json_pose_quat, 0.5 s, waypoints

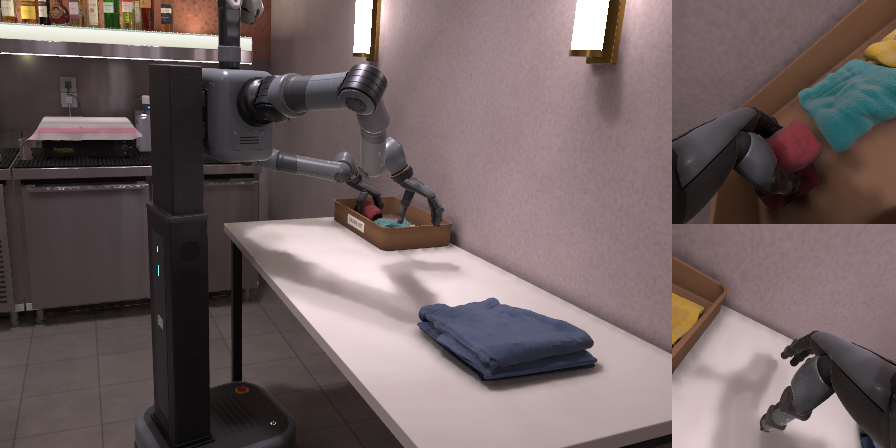R 492 -347 945, -1 0 -100, 88 -48 -1, 86, tips 16 -4 124, 28 98 125, 6 97 125, -17 97 121. L 676 135 836, 1 0 -100, -98 17 -1, 48, tips 17 -14 124, 27 -79 125, 6 -79 125, -15 -79 121. Base. Camera -669 -1645 1367, 54 80 -25, 84 -55 4
{"right": {"position": [0.492, -0.347, 0.945], "rotation": [0.004, -0.860, -0.510, 0.005], "gripper": 0.086, "thumb": [0.016, -0.004, 0.124], "index": [0.028, 0.098, 0.125], "middle": [0.006, 0.097, 0.125], "ring": [-0.017, 0.097, 0.121]}, "left": {"position": [0.676, 0.135, 0.836], "rotation": [0.006, -0.643, 0.766, -0.004], "gripper": 0.048, "thumb": [0.017, -0.014, 0.124], "index": [0.027, -0.079, 0.125], "middle": [0.006, -0.079, 0.125], "ring": [-0.015, -0.079, 0.121]}, "base": [0.000, 0.000, 0.000]}

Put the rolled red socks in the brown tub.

{"right": {"position": [0.493, -0.347, 0.945], "gripper": 0.085, "thumb": [0.017, -0.004, 0.124], "index": [0.029, 0.098, 0.125], "middle": [0.006, 0.098, 0.125], "ring": [-0.017, 0.098, 0.121]}, "left": {"position": [0.674, 0.135, 0.836], "rotation": [0.007, -0.643, 0.766, 0.001], "gripper": 0.061, "thumb": [0.017, -0.007, 0.124], "index": [0.027, -0.086, 0.125], "middle": [0.006, -0.086, 0.125], "ring": [-0.016, -0.086, 0.121]}, "base": [0.000, 0.000, -0.001]}
